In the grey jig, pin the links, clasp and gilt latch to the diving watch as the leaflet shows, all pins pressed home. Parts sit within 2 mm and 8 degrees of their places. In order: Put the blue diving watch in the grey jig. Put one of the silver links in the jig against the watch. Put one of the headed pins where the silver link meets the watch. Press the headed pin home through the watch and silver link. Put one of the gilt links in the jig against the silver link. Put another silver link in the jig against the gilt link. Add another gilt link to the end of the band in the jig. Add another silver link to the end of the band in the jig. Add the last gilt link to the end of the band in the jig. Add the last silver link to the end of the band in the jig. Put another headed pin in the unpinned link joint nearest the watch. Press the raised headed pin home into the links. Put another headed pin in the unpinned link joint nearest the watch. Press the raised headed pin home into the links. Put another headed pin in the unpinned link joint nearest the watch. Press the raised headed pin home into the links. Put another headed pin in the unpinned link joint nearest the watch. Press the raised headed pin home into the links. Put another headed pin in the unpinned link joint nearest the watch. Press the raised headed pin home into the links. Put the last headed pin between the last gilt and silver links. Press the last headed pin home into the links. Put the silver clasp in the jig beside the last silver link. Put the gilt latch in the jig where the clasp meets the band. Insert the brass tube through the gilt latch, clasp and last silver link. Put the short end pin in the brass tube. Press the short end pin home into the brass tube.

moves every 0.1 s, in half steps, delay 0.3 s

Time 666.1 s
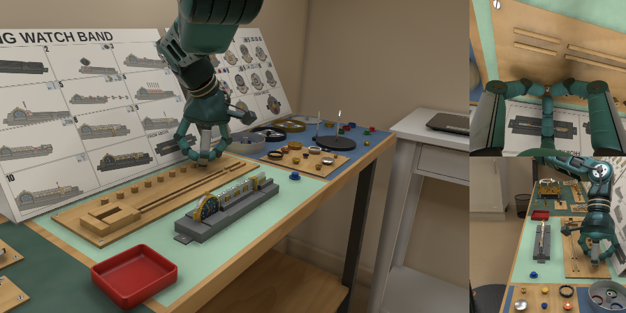C520 R483576431490599504420495440012t500485636i512507636m487507637e494494360

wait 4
R499502497
Rt500503500i498499500m503498500
Rt500500501i496498500m505497500
hold
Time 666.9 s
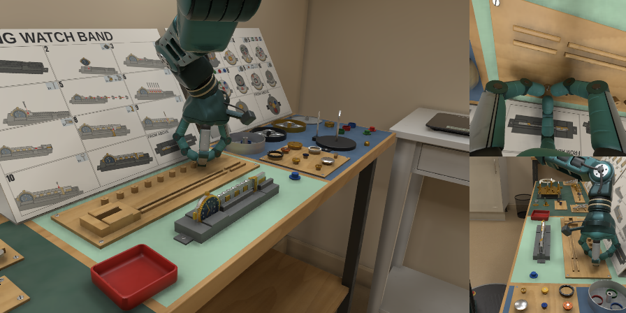C520 R483576432490599504420495440012t500485636i512507636m487507637e493494360

R500500500t500499500i496498500m505497499
Rt500499500i496498500m505497499
Ri496498500m504498500
Rt500501500i499500499m501500499
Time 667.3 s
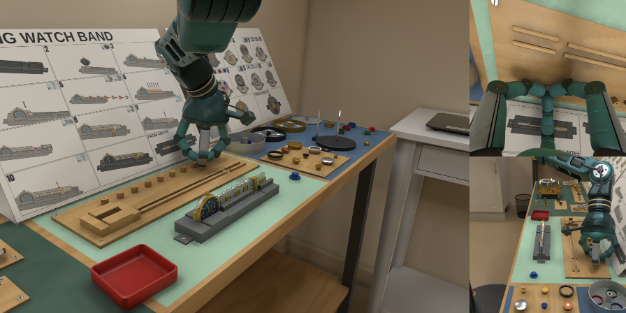C520 R483576431490599504420495440006t500487636i509505636m492505637e493494360

Rt500503499i497498497m503498497
hold
Rt500502501i498499501m502499500
Rt500504501i497498501m502499500
Rt500504501
